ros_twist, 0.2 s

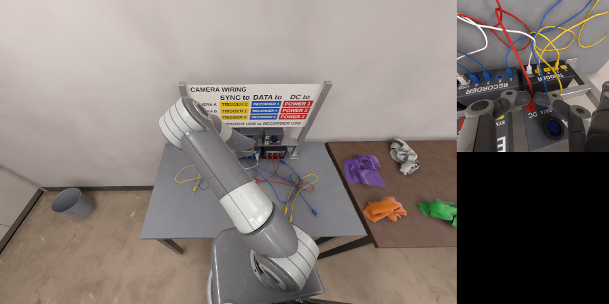R 644 45 170, 54 15 -83, 14 95 26, 4, tips 0 -16 159, 30 126 156, 0 11 161, -30 126 155. Base. Camera 15 146 988, 61 -9 -79, -14 -99 0

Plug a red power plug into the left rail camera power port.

twist: {linear: {x: 0.000, y: 0.000, z: 0.000}, angular: {x: 0.00, y: 0.00, z: 0.00}}
gripper: {position: 0.000}
thumb: {thumb_x: 0.000, thumb_y: 0.000, thumb_z: 0.000}
index: {index_x: 0.000, index_y: 0.000, index_z: 0.000}
middle: {middle_x: 0.000, middle_y: 0.000, middle_z: 0.000}
ring: {ring_x: 0.000, ring_y: 0.000, ring_z: 0.000}
cmd_vel: {linear: {x: 0.000, y: 0.000}, angular: {z: 0.00}}
